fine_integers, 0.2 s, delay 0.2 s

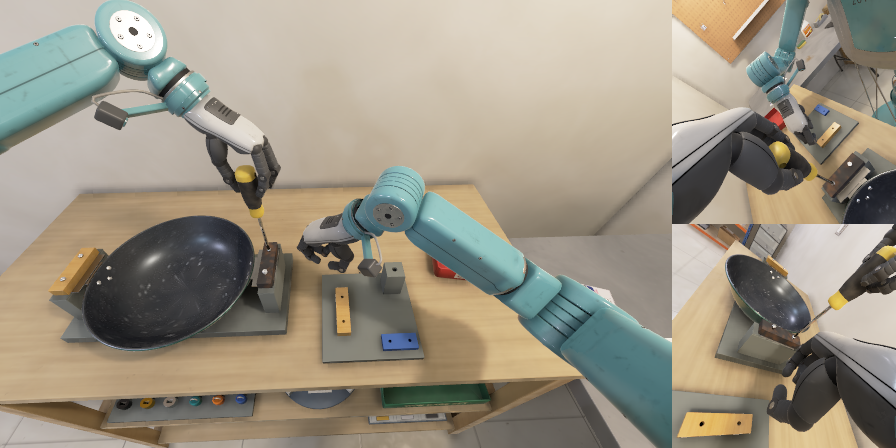R 457 0 142, 0 0 -100, 49 87 0, 6, tips 17 32 106, 18 63 108, 6 43 75. L 511 118 296, 0 0 -100, 16 99 0, 23, tips 15 -26 125, 24 -64 126, 6 -63 126. Base. Head -3 46. Camera 145 -4 575, 70 -4 -72, -5 -100 0
45703,44,14156,7900,30405,-38,640,1735,3158,10627,1809,6255,10806,625,4341,7462,51114,11824,29606,2470,31297,-39,2269,1547,-2585,12454,2371,-6403,12555,624,-6305,12560,0,0,0,-513,7982

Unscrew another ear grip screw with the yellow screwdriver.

45719,39,14172,7900,30404,-40,610,1739,3073,10662,1803,6223,10835,622,4344,7500,51259,11655,29222,-8003,30330,84,768,1839,-4779,11847,2247,-5096,12150,592,-5466,12238,0,5,0,-519,7981
